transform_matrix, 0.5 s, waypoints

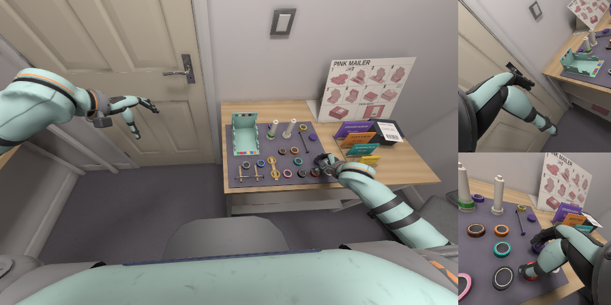R 372 -390 866, 25 28 -93, 76 -65 1, 48, tips 13 9 105, 20 69 106, 5 70 106. L 424 220 1098, 3 -19 -98, -93 36 -10, 81, tips 13 10 103, 18 -89 104, 3 -90 105. Base. Camera 91 -5 1434, 54 -3 -84, -6 -100 0
right matrix: 0.601 0.758 0.252 0.372 0.705 -0.652 0.279 -0.390 0.376 0.010 -0.926 0.866; gripper: 0.048; thumb: 0.013 0.009 0.105; index: 0.020 0.069 0.106; middle: 0.005 0.070 0.106
left matrix: -0.371 -0.928 0.029 0.424 -0.914 0.359 -0.191 0.220 0.167 -0.097 -0.981 1.098; gripper: 0.081; thumb: 0.013 0.010 0.103; index: 0.018 -0.089 0.104; middle: 0.003 -0.090 0.105
base: 0.000 0.000 0.000

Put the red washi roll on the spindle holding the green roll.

right matrix: 0.605 0.761 0.235 0.355 0.709 -0.649 0.277 -0.402 0.363 -0.001 -0.932 0.850; middle: 0.005 0.071 0.106
left matrix: -0.370 -0.928 0.029 0.424 -0.914 0.359 -0.191 0.220 0.167 -0.097 -0.981 1.098
